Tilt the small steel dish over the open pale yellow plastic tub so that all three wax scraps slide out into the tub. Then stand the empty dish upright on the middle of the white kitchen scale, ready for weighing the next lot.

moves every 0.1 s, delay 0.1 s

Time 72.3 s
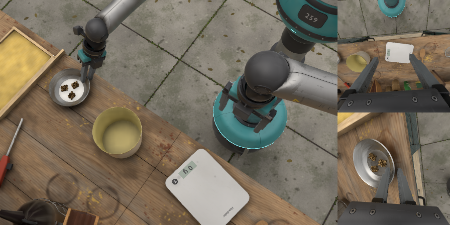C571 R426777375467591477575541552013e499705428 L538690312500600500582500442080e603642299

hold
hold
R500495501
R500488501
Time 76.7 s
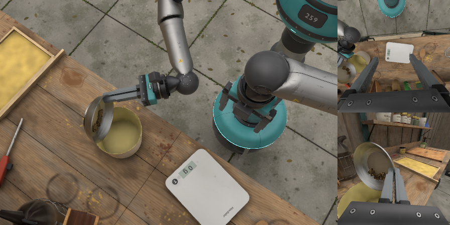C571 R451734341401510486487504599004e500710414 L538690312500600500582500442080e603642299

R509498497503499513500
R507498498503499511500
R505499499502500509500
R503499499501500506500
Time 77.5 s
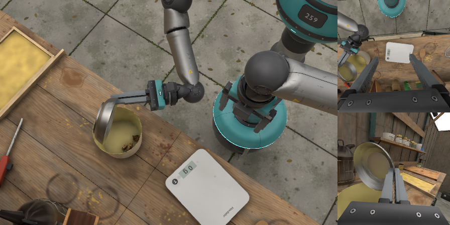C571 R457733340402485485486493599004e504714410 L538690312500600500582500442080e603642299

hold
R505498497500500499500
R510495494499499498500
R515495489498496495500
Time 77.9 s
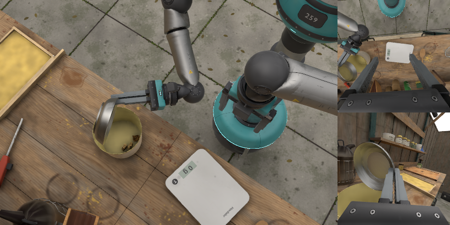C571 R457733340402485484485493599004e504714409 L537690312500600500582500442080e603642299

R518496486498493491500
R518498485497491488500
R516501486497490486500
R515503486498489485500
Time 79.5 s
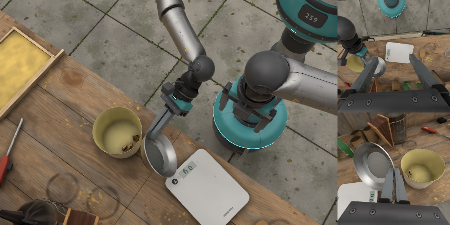C571 R484741314444557440442525578004e497705414 L538690312500600500582500442080e603642299

R517511485505490486500
R516511485506490486500
R517512485507490486500
R517512485508490486500
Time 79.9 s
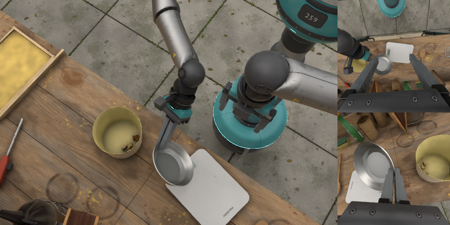C571 R491746308468572439437532571004e495702410 L538690312500600500582500442080e603642299

R517512486508490486500
R517511485508490487500
R517512485509490488500
R517512485510490488500
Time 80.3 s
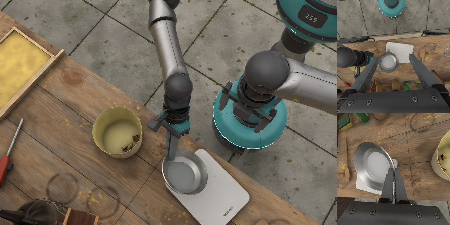C571 R499751301493584446434537565004e495700401 L538690312500600500582500442080e603642299

R517513486510491488500
R518513487510493488500
R519514488510495489500
R520515489509497490500
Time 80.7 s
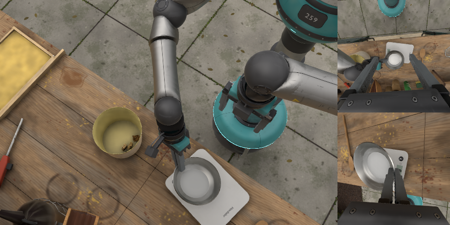C571 R506757294516590460432540562004e500699386 L537690312500600500582500442080e603642299

R520517490508499491500
R516520492506500494500
R512522493503500497500
R507521496
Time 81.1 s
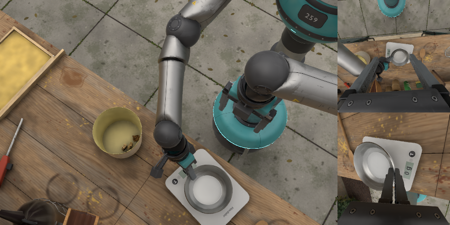C571 R515765290529591472436541565004e509700373 L538690312500600500582500442080e603642299

R502517498
R500512500
R500507500
R500503500
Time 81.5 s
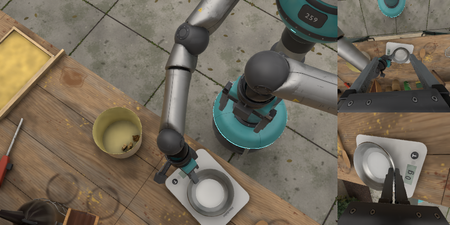C571 R517772289530591472436541565004e513702369 L537690312500600500582500442080e603642299

hold
hold
R499502500501500500522
hold
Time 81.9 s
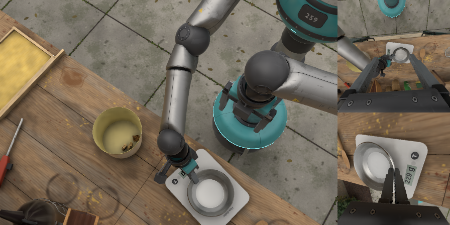C571 R517773289530591472436541565004e514702369 L538690312500600500582500442080e603642299

hold
hold
hold
hold
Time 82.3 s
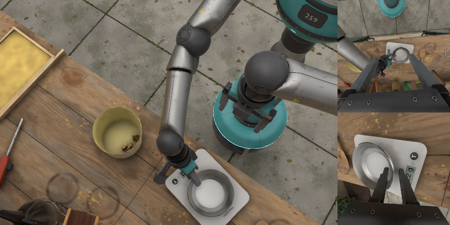C571 R516773289530591473436540566026e514702369 L537690312500600500582500442080e603642299

R500497501
R498494502
R496487504500500500540
R493478506500500500540
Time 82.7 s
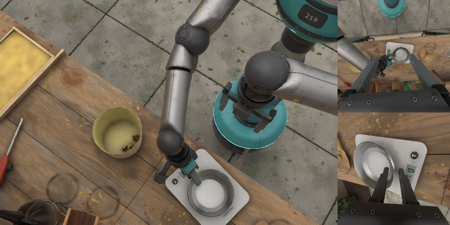C571 R516772289530591473436540566026e513702370 L538690312500600500582500442080e603642299

R491470508500500500540
R490462509500500500540
R491459508500500500533e481483512
R492460507
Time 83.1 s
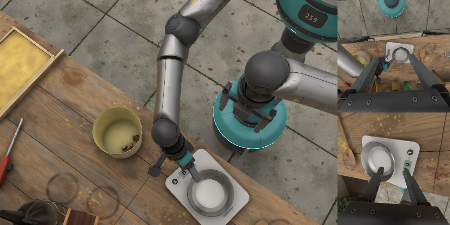C571 R513759292530592473436540566056e506698375 L537690312500600500582500442080e603642299

R493465506
R495471505
R496479503
R498487502
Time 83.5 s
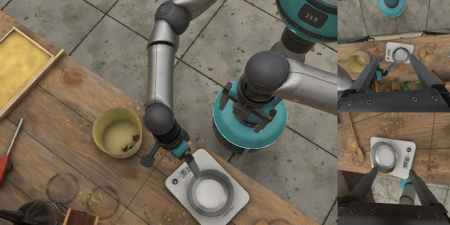C571 R510744295529592472436540566080e500692379 L538690312500600500582500442080e603642299

R499493501
hold
hold
hold
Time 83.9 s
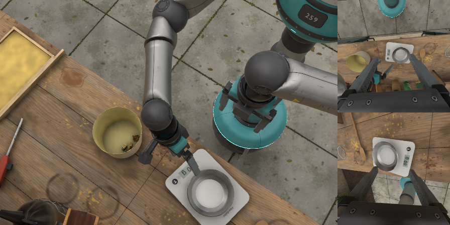C571 R509740296530592473436540566080e499690379 L538690312500600500582500442080e603642299

hold
hold
hold
hold
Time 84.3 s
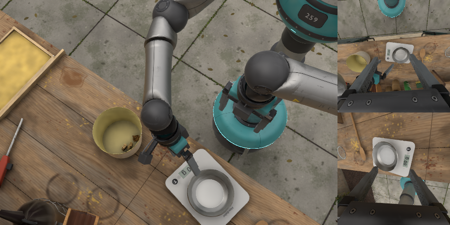C571 R509740296530592473436540566080e499690379 L538690312500600500582500442080e603642299

hold
hold
hold
hold
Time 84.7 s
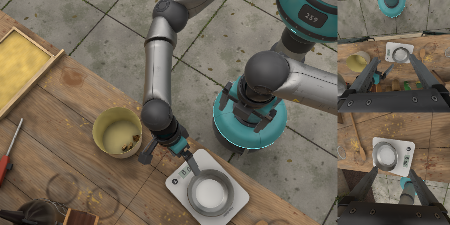C571 R509740296530592473436540566080e499690379 L538690312500600500582500442080e603642299

done
